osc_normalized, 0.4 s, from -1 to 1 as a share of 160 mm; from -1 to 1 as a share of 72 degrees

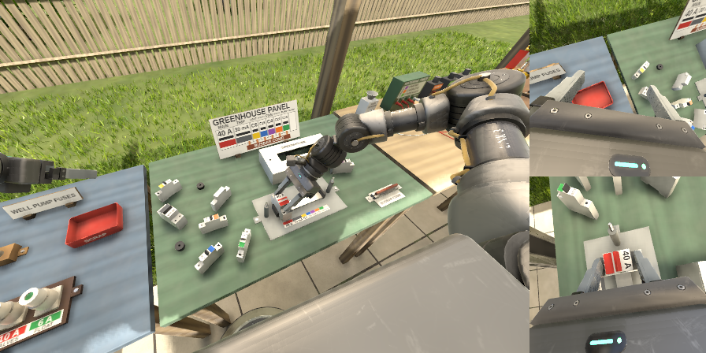R 438 -206 928, -3 63 -77, 100 7 1, 56. L 590 314 1106, 56 -31 -77, -47 -88 0, 110. Base. Head -20 49. Camera 123 -27 1455, 62 -23 -75, -35 -94 0

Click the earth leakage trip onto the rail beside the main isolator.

[0.007, -0.022, 0.072, 0.000, 0.000, 0.000, -0.02, 0.000, 0.000, 0.000, 0.000, 0.000, 0.000, -1.00, 0.000, 0.000, 0.000, 0.000, 0.000]
